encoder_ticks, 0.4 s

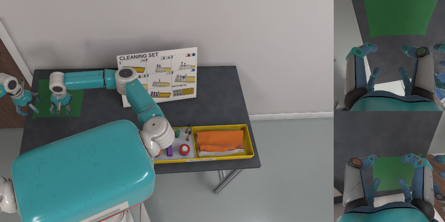R joints 75 16 -71 76 74 -79 47, 468 35 948, 6 15 -99, 90 43 12, 70, tips 0 -42 123, 41 0 123, 0 42 123, -41 0 123. L joints 80 42 -86 78 -79 69 -17, 519 163 947, -6 -17 -98, 43 -89 12, 69, tips 0 41 123, 41 0 123, 0 -41 123, -42 0 123. Torso joints 522. Base. Camera -320 -69 2167, 41 -26 -87, -41 -91 8
2905,2228,1244,2916,2894,1151,2588,70,0,-42,123,41,0,123,0,42,123,-41,0,123,2958,2531,1067,2932,1148,2830,1858,69,0,41,123,41,0,123,0,-41,123,-42,0,123,522,0,0,2048

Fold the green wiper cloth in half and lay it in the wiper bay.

2858,2183,1217,2782,2860,1216,2503,70,0,-42,123,42,0,123,0,42,123,-42,0,123,2904,2433,1057,2776,1128,2789,1784,69,0,42,123,41,0,123,0,-41,123,-41,0,123,522,0,0,2048
